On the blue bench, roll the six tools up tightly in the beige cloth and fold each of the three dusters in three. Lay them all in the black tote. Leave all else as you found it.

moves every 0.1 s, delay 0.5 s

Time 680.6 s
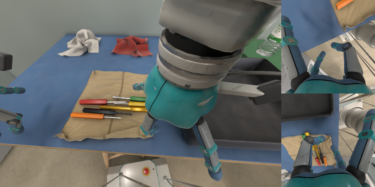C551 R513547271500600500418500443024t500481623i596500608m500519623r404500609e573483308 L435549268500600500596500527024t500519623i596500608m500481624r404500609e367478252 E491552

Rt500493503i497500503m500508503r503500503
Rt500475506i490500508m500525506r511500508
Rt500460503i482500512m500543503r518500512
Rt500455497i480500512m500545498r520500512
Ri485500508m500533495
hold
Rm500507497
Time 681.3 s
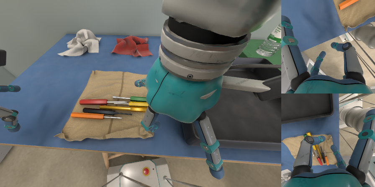C551 R513546272500600500417500445041t500473626i594500611m500527626r407500611e574483308 L434549268500600500596500528024t500519623i596500608m500481624r404500609e366478251 E491552

hold
R500498500t500504499i495500500m500497499r505500500
R497498503t500512500i487500500m500489500r513500500
R492499508500499500500m500489500
R487500512500497500500t500510499i489500499m500489499r510500499
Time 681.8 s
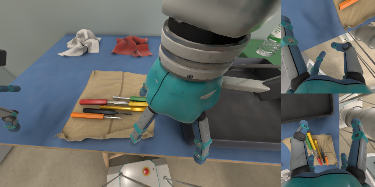C551 R513546272500600500417500445126t500428624i574500623m500571624r426500623e574483308 L434549268500600500596500528024t500519623i596500608m500481624r404500609e366478251 E491552

R485500515500497500500t500506499i489500499m500490499r510500499
R484500517500497500500t500505500i488500500m500489500r511500500
R483500517500497500500t500505500i487500500m500488500r512500500
R483499517500497500500t500506500i487500500m500488500r513500500
R483499517500497501500t500507500i488500500m500488500r512500500
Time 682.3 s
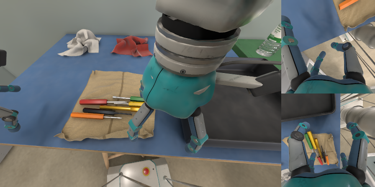C551 R511547274500600500417500444110t500439624i561500623m500562624r439500624e572482309 L434549268500600500596500528024t500519623i596500608m500481624r404500609e366478251 E491552

R483501517500497501500t500508500i488500500m500488500r512500500
R484502517500496500500t500509500i488500500m500488500r512500500
R484504516t500509500i488500500m500488500r512500500
R484506516t500512500i488500500m500488500r512500500
R485509515t500512500i488500500m500488500r512500500
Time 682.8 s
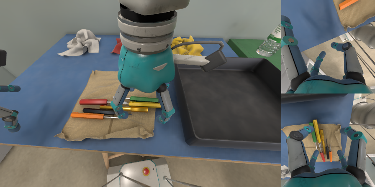C551 R501547284500600500421500439084t500448623i544500623m500545623r455500623e567481309 L434549268500600500596500528024t500519623i596500608m500481624r404500609e366478251 E491552

R486511514t500512500i489500500m500488500r512500500
R487511512t500512500i495500500m500494500r505500500
R488510511t500512500i496500500m500494500r505500500
R491508509t500503500i497500499m500497499r503500499
R494505505t500504498i489500496m500489496r511500496
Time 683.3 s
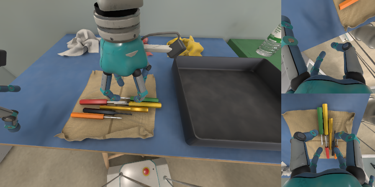C551 R492550294500600500424500435052t500463623i527500623m500528623r472500623e560482308 L434549268500600500596500528024t500519623i596500608m500481624r404500609e366478251 E491552

R497502502t500503500i499500500m500499500r501500500
Rt500507498i494500497m500493497r506500497
Rt500501501i504500502m500504502r497500502
Rt500501500i499500500m500499500r502500500
Rt500500501i504500502m500504502r496500502
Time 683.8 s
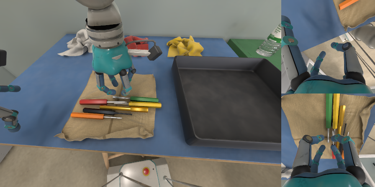C551 R486556301500600500424500435028t500477623i518500623m500518623r481500623e555485306 L434549268500600500596500528024t500519623i596500608m500481624r404500609e366478251 E491552

hold
Rr497500501
hold
Rm500501500
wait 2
R500501500
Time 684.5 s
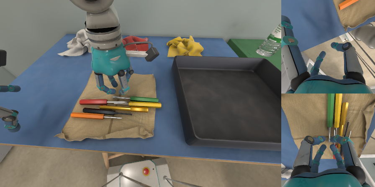C551 R486556301500600500424500435022t500482623i517500623m500517623r482500623e555485306 L434549268500600500596500528024t500519623i596500608m500481624r404500609e366478251 E491552

R500504500
R500507499
R500510499
R500511499
R501511499
R501510500
R500508500
R499506500e498501499
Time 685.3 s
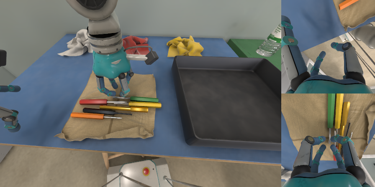C551 R486560301500600500424500435023t500482623i517500623m500518623r482500623e554487305 L434549268500600500596500528024t500519623i596500608m500481624r404500609e366478251 E491552

R500504500
hold
hold
R500499499
hold
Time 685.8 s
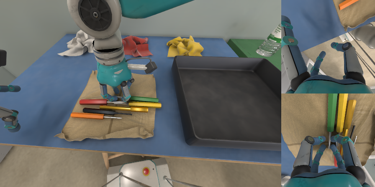C551 R486566301500600500424500435023t500482623i517500623m500518623r482500623e554489304 L434549268500600500596500528024t500519623i596500608m500481624r404500609e366478251 E491552

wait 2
Rt500504500i496500500m500496500r504500500
Rt500505500m500495500r505500500
Rt500505500i495500500m500495500r505500500
Rt500505500i495500500m500495500r505500500
Rt500505500i499500500m500499500r500500499
Rt500504498i494500497m500493497r507500497
Rt500513493i481500489m500480489r520500489
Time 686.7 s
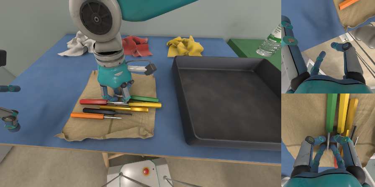C551 R486566301500600500424500435016t500486623i515500623m500515623r485500623e554489304 L434549268500600500596500528024t500519623i596500608m500481624r404500609e366478251 E491552

Rt500520487i471500480m500470480r529500481
Rt500521485i469500477m500468476r531500477
Rt500520486r529500478
Ri471500478m500470477
Rt500518488i473500480m500472479r527500480
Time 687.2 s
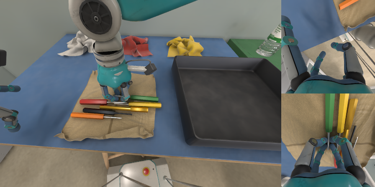C551 R486566301500600500424500435009t500490623i512500623m500512623r489500622e554489304 L434549268500600500596500528024t500519623i596500608m500481624r404500609e366478251 E491552

Rt500512492i478500485m500477484r522500485
Rt500508495i484500490m500483489r517500490
Rt500505497i488500494m500487493r512500493
Rt500505498i489500495m500488494r511500494
Rt500503499i493500497m500492496r508500496
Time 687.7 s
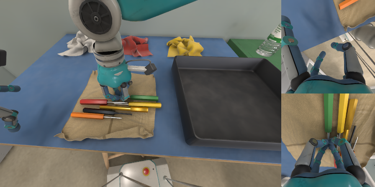C551 R486566301500600500424500435004t500493621i509500622m500510622r490500622e554489304 L434549268500600500596500528024t500519623i596500608m500481624r404500609e366478251 E491552

Rt500503499r507500496
hold
hold
R501498501
R501495501
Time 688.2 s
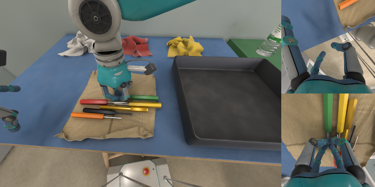C551 R486566301500600500424500435006t500491622i510500623m500511623r490500623e553489304 L434549268500600500596500528024t500519623i596500608m500481624r404500609e366478251 E491552

R499492502
R497490503
R495491505t500505497i491500495m500491495r509500495
R494492505t500506497i490500495m500490495r510500495
R493493505t500507496i489500493m500488494r512500494
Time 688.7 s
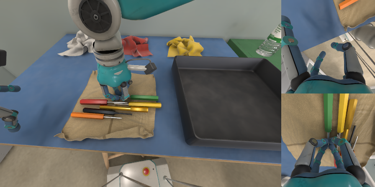C551 R486565302500600500424500435006t500491622i510500623m500511623r489500623e554489305 L434549268500600500596500528024t500519623i596500608m500481624r404500609e366478251 E491552

R494494505i487500493m500487493r513500493
R496495504t500508495i486500492m500486492r514500492
R497496502t500509495i485500491m500485491r515499491
Rt500510494i484499490m500483490r516499490
Rt500511493i482499488m500482489r517499489
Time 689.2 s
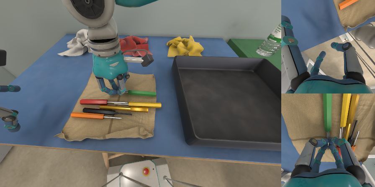C551 R483561304500600500424500435006t500491622i510500623m500510623r490500623e552487305 L434549268500600500596500528024t500519623i596500608m500481624r404500609e366478251 E491552

Rt500512493i481499488r519499489
Rt500513492i480499486m500480487r520499487
R500499500m500479486r521500486
R498499502i478500485m500477485r522500485
R495499503t500514491i477500484m500476484r523500484
R492500505t500515490i476500483m500475483r524500483
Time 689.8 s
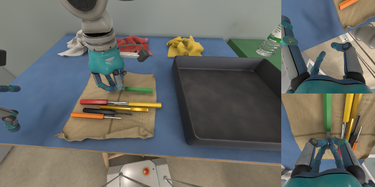C551 R482560306500600500424500435005t500492622i510500623m500510623r490500623e550486305 L434549268500600500596500528024t500519623i596500608m500481624r404500609e366478251 E491552

R490500508i476500482m500475482r525500482
R489500508t500516489i475500481m500474481r526500481
R489501508t500517488i474500479m500473479r527500479
R490502508i473500478m500472478r528500478
R491503507
R493506505
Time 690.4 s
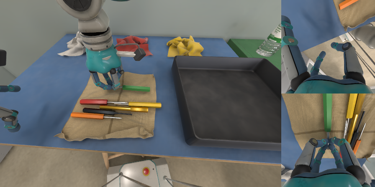C551 R478561309500600500424500435005t500492622i509500622m500510623r490500623e547486303 L434549268500600500596500528024t500519623i596500608m500481624r404500609e366478251 E491552

R496508502
R499507500
R500505500500500500500
R499502500
hold
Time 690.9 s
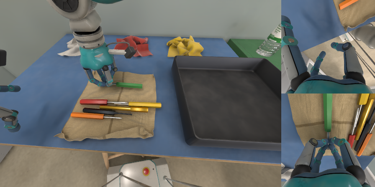C551 R473563313500600501424501435004t500492621i509500622m500510623r490500622e541488300 L434549268500600500596500528024t500519623i596500608m500481624r404500609e366478251 E491552

hold
hold
hold
hold
hold
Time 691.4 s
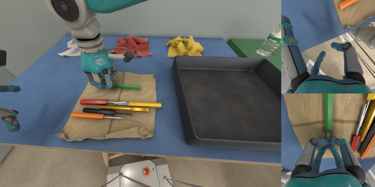C551 R473566314501600501424501435004t500493621i509500622m500510622r490500622e539489299 L434549268500600500596500528024t500519623i596500608m500481624r404500609e366478251 E491552

hold
Rt500516489i474500480m500473479r527500479
Rt500508494i485500489m500483488r516500488
Rt500495500i501500498m500500498r500500498
Rt500489502i509500501m500509501r491500501
Rt500488503i510500502m500510501r490500501
Rt500489503i511500503m500510502r490500502
Rt500497501i505500501m500504501r495500501
Ri501500500r499500500
Rm500499500r501500500
Rt500501500
hold
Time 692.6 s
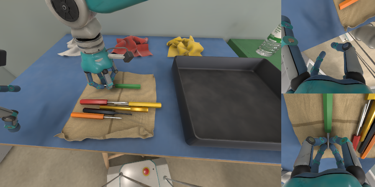C551 R473566314500600500424501435022t500482623i516500623m500517623r483500623e539489299 L434549268500600500596500528024t500519623i596500608m500481624r404500609e366478251 E491552

hold
R501494499t500495500i504500500m500505500r496500500
R500488498
R496484495i504500500m500504500r496500500
R491483489499499500500
R486487484499498500500
R484491482500497500500
R484493481500497500500
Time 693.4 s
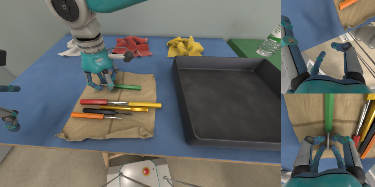C551 R473563313500600501424501435031t500477623i521500623m500522623r479500623e540488300 L434549268500600500596500528024t500519623i596500608m500481624r404500609e366478251 E491552

R484494481500497500500e485495493
R486496482
R488497483
R492499485
R495499490
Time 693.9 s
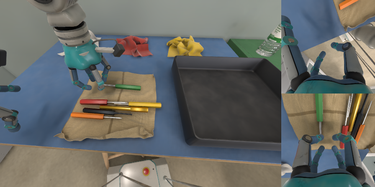C551 R466558307500600500426500433035t500476623i523500623m500524623r476500623e534486298 L434549268500600500596500528024t500519623i596500608m500481624r404500609e366478251 E491552

R497499494
hold
hold
hold
hold
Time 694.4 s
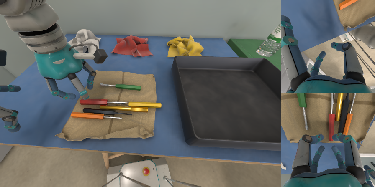C551 R460557298500600500427500431035t500476623i524500623m500524623r476500623e529485295 L434549268500600500596500528024t500519623i596500608m500481624r404500609e366478251 E491552

R502501500
R504504500
R506506500
R508508499
R507510499
R506510499
